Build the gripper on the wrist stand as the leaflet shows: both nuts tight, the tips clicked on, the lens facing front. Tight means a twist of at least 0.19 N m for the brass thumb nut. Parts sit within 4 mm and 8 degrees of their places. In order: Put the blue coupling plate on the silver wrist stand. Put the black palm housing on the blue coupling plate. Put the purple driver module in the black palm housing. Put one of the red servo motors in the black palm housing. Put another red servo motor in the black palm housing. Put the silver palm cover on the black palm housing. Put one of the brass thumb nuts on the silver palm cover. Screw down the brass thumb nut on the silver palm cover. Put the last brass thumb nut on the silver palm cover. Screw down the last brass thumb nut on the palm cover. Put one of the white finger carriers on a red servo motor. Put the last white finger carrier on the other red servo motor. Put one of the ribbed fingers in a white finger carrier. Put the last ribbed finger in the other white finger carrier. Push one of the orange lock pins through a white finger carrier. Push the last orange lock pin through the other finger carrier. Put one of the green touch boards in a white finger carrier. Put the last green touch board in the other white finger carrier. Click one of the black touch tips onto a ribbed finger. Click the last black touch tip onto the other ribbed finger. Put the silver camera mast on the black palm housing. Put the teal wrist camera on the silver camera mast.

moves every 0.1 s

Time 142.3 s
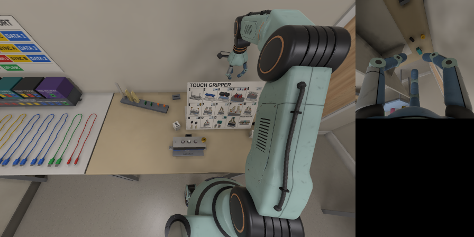C558 R581615400520598507573480565040t500472646i524514647m476514647e558532309 E500558

R514554525495474502500
R515555523496471502500
R516556520498468502500
R517555517499468501500
R516552513499469500500
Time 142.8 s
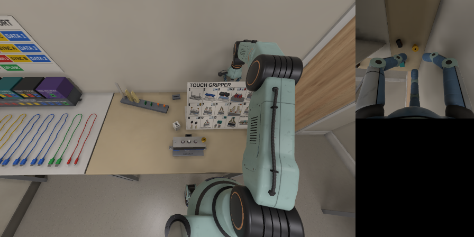C558 R589644411514599509527487595040t500472646i524514647m476514647e565554323 E500558

R514547510500472499500
R511536506500478499500
R508527502500484499500
R504515501500491499500
hold
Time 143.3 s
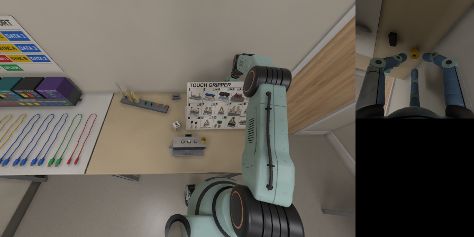C558 R594658413512599512497488599040t500472646i524514647m476514647e569565326 E500558

hold
R500500500
R500501500
R500508500
R500515500
R500518500
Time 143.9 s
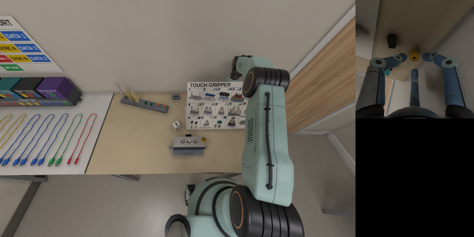C558 R594662413512599512497488599040t500472646i524514647m476514647e569567327 E500558

R500515500
R500509500501500500500
hold
hold
Rt500504500i495498500m505497500
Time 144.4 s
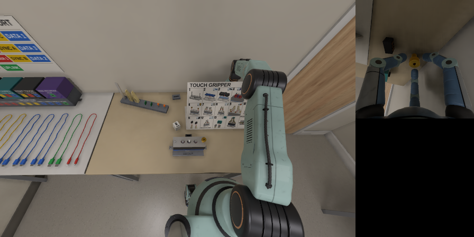C558 R594666413512598513497487599040t500472646i524514647m476514647e569569328 E500558

hold
Rt500504500m505497500
Rt500504500i496497500m505497499
Rt500504500i496497500m505497499
Rt500504500i496497500m505497500
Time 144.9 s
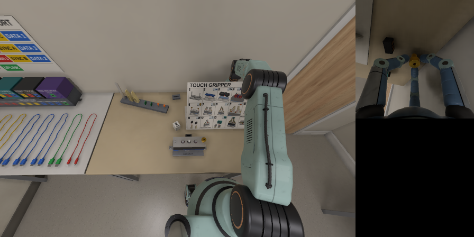C558 R594666413512598513497487599025t500479646i518510647m483510647e569569328 E500558

Rt500504500i495497500m504498500
Rt500505500i499500500m504498500
Rt500503498i495497497m505498497
Rt500507496i489494494m510494494
Rt500508496i487492493m511493493
